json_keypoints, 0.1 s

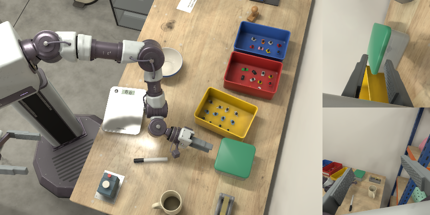R 483 66 1457, 51 86 -8, 82 -45 36, 104. L 567 594 970, 69 68 -26, -18 -19 -97, 34. Camera 947 311 2401, -40 12 -91, 44 89 -8
{"right": {"points": [422.0, -37.1, 1466.0, 432.4, 93.9, 1434.7, 533.7, 37.8, 1479.0]}, "left": {"points": [485.2, 512.3, 1000.5, 562.6, 588.9, 943.3, 572.2, 599.1, 995.7]}}

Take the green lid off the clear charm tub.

{"right": {"points": [421.6, -37.1, 1466.0, 431.9, 93.9, 1434.9, 533.2, 37.8, 1479.3]}, "left": {"points": [487.6, 515.9, 985.1, 564.8, 593.1, 928.5, 574.5, 602.8, 981.0]}}
